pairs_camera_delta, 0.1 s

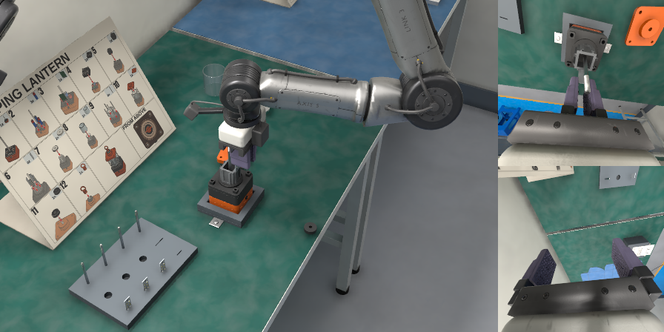R -439 -14 1002, 1 71 70, 88 32 -34, 94. L -11 -17 1299, 1 72 70, 46 -62 63, 13. Base. Camera 1046, -1 -71 -70

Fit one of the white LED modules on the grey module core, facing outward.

L: position x=+0 y=+5 z=+5 grip=-12 | base forward=+0 left=+0 turn_left=+0.0
